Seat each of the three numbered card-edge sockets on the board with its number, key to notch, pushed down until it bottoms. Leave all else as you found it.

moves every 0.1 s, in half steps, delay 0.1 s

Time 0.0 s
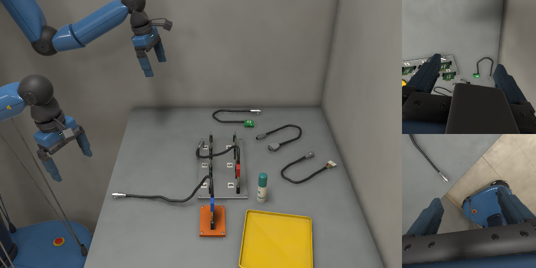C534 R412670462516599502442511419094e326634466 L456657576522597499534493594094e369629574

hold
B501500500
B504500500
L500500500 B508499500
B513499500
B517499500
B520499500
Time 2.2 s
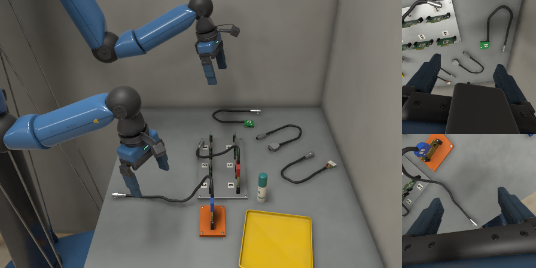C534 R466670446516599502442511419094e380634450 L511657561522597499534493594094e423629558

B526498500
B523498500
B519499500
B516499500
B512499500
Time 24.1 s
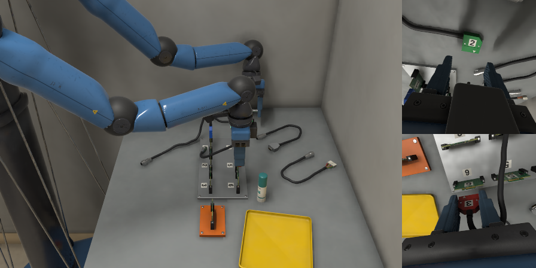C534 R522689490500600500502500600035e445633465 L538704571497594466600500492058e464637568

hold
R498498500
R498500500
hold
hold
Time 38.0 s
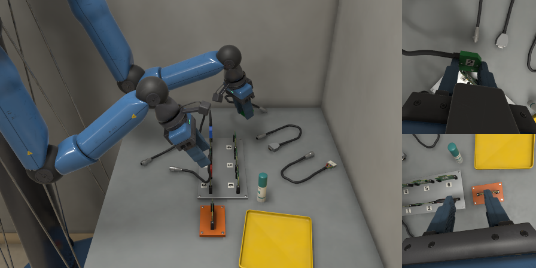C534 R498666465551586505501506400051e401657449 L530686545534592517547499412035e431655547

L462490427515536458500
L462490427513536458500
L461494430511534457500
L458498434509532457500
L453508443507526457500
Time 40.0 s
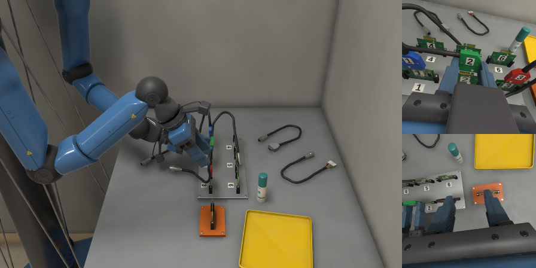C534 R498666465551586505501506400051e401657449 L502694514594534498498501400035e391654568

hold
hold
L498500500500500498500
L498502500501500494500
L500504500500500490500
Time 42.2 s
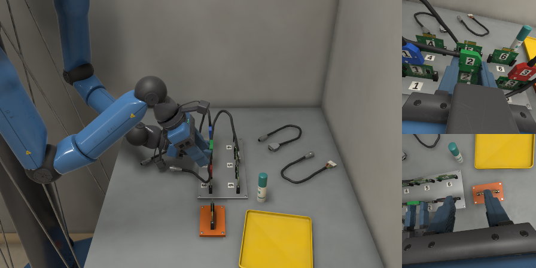C534 R497665465552586505501505400051e401656449 L502698514596528498498501400035e392655568

hold
hold
hold
L500514500501500504500
L500510500
L500506500500500502500
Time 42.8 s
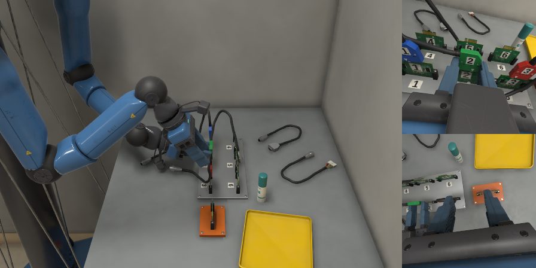C534 R498666465551586505501505400051e401657449 L502699514596529499499501400035e392655567

L500500500498498500500
L500498500498498498500
L500496500
hold
hold
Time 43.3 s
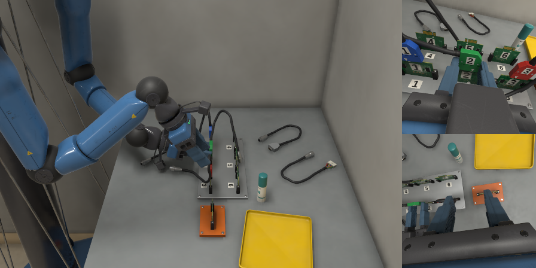C534 R498666465551586505501506400051e401657449 L502699514596528499499500400035e392655568

L500496500500498498510
hold
hold
hold
hold
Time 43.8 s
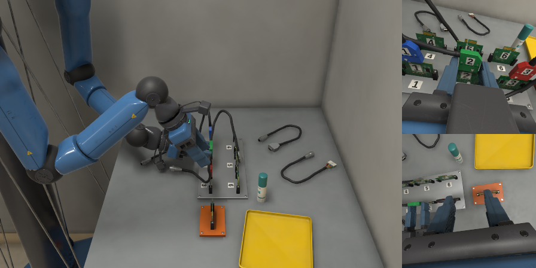C534 R498666465551586505501506400051e401656449 L502698514596527499499500400045e393655568

hold
L494500501
L486496500
L482490501499500506493
L482480501499500516500
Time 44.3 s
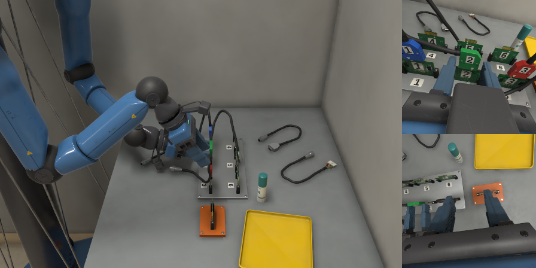C534 R498666465551586505501506400051e401657449 L500698514596528500500500400045e392655569

L487474502500500524482
L496472501499500530500
L502470500500500535471
L504470499500502535500
L508476499501502533495
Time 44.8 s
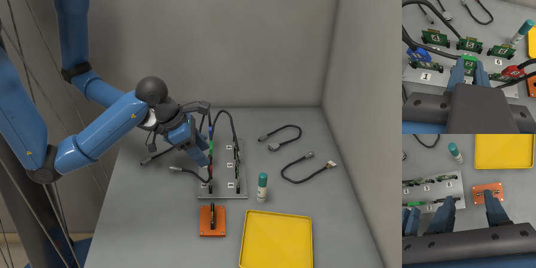C534 R498666465551586505501506400051e401657449 L498689514584555499499500400016e390654568

L516486501500502526500
L522494500501502520500
L526500500501500518500
L522506500500500512500
L512512500499500506500
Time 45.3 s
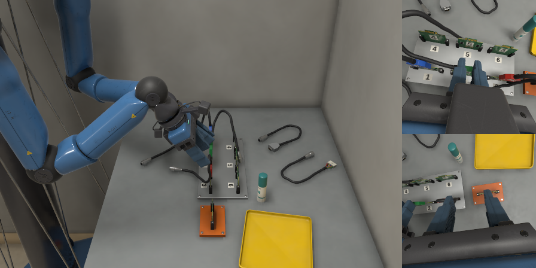C534 R498666465551586505501506400051e401657449 L503688514572569499498500400014e395656561

L502516500
L498518502
L498520502502498502500
L497518504
L497508506501500504504
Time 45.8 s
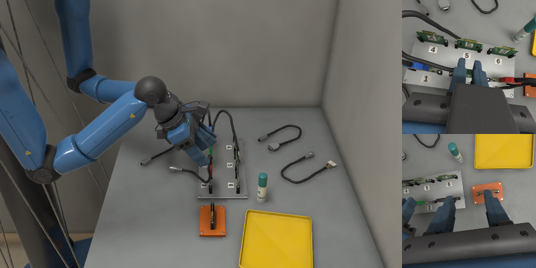C534 R497665465552586505501506400051e401656449 L504689514572569499499499400014e397657559

L492494509
L483486515500500502530
L468488523
L463496524500500500532
L472500520
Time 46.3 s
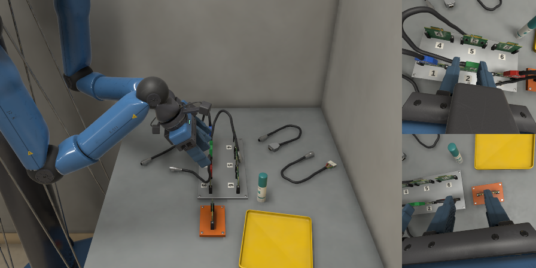C534 R498666465551586505501506400051e401657449 L498687519571571499498499400047e391655563

L484502511
hold
hold
hold
hold
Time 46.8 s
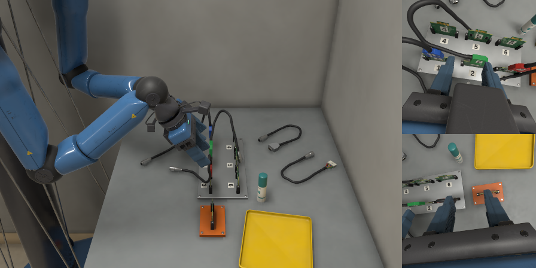C534 R498666465551586505501506400051e401657449 L496687520571571499498500400050e389655565

L497504518
L496510536
L495518556
L496524568
L506528562
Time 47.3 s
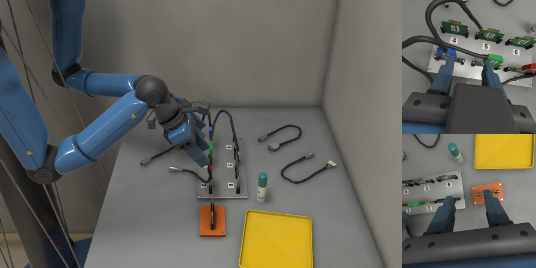C534 R498666465551586505501506400051e401657449 L496691529571571498498499400050e383653564

L517530545
L526528525
L529524509
L522516502
L512508502
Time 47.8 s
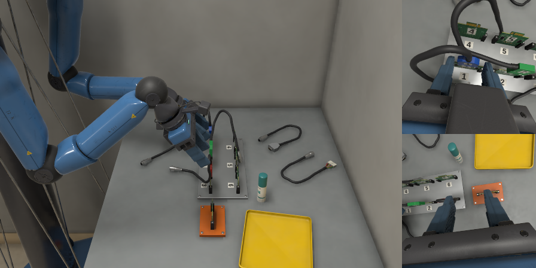C534 R498666465551586505501506400051e401657449 L501698538571571498498499400050e382654558

hold
hold
L498500500502500500460
L500500500502500500460
L500500500500500500460
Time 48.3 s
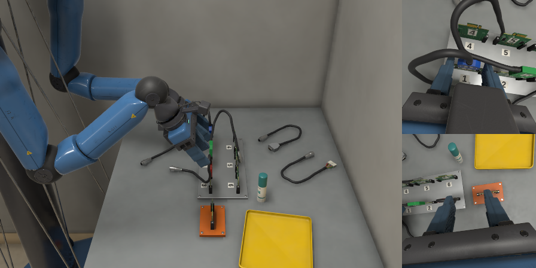C534 R498666465551586505501506400051e401657449 L502699538571571499498500400050e383654558

L500500500
L500500500500500500460
L500500500500500500490
L500500500500500500490
L500500498500500500490
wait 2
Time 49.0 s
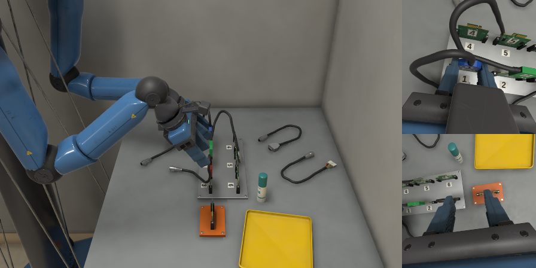C534 R498666465551586505501506400051e401657449 L502699538571571499499500400035e383654558

hold
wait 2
L500502500502500502500
L500502500503500507500
L500506500503498507500
L500510500503498507500
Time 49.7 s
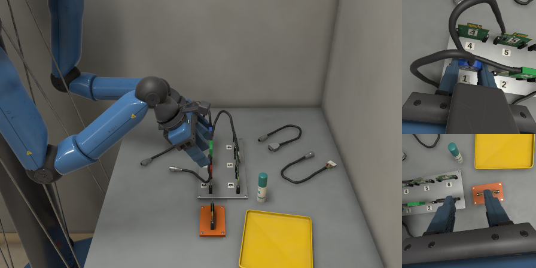C534 R498666465551586505501506400051e401656449 L502699538569573501499502400035e385654558

L500516500
L500522500
hold
hold
hold
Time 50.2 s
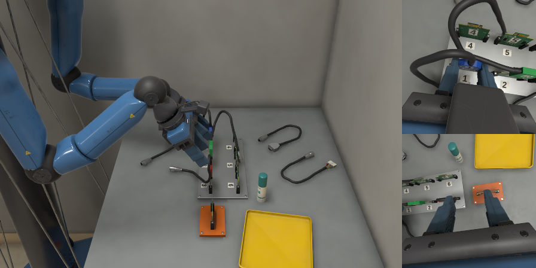C534 R497665465552586505501506400051e401656449 L502699538569572501500502400035e385654558

L500518500
L500514500
L500508500
L500502500
L500498500
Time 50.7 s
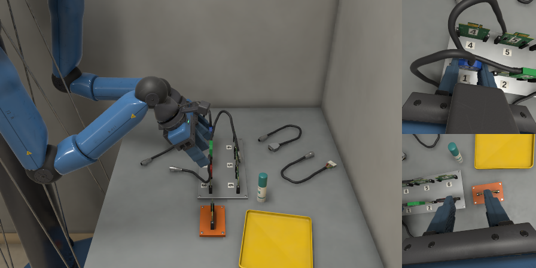C534 R498666465551586505501505400051e401657449 L502699538568573501500502400035e385655558

L500496500
hold
hold
L500496500500502500512
hold
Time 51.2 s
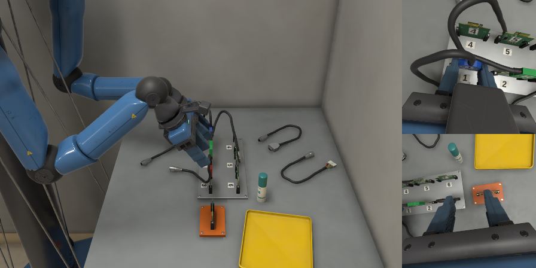C534 R498666465551586505501506400051e401657449 L502699538567575501499502400035e386655557

L500496500500500498500
hold
L494500499
L488498500
L480494499
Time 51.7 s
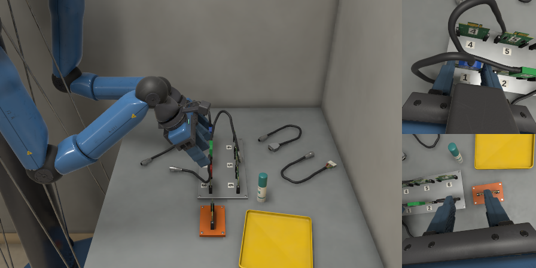C534 R498666465551586505501506400051e401656449 L501698538567574501499502400047e384654558

L468488495
L461478489
L456466482
L460460475
L464460476
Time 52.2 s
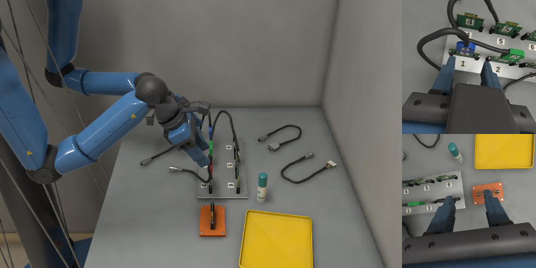C534 R498666465551586505501506400051e401657449 L491691534567574501499502400047e378652564

L471468479
L482478487
L489488492
hold
hold
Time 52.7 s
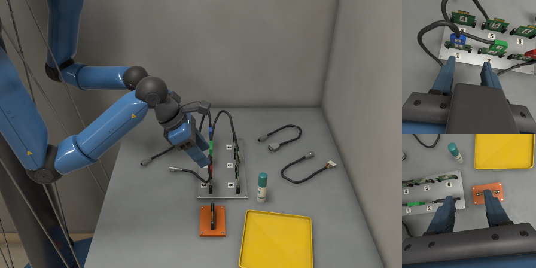C534 R498666465551586505501506400051e401657449 L486685531567574501499502400047e377650569

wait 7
L500500498
hold
hold
hold
hold
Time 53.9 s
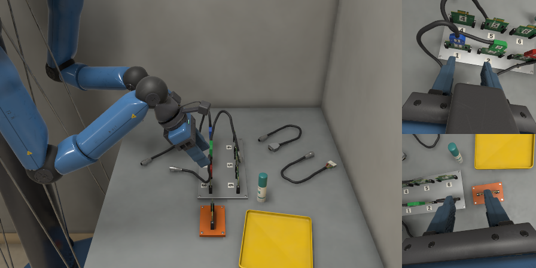C534 R498666465551586505501506400051e401657449 L486685531567574501499502400047e377651569

hold
hold
hold
hold
hold
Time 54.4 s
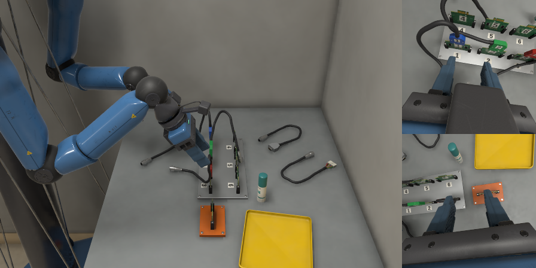C534 R498666465551586505501506400051e401657449 L486685530567574501499502400047e377651569

done
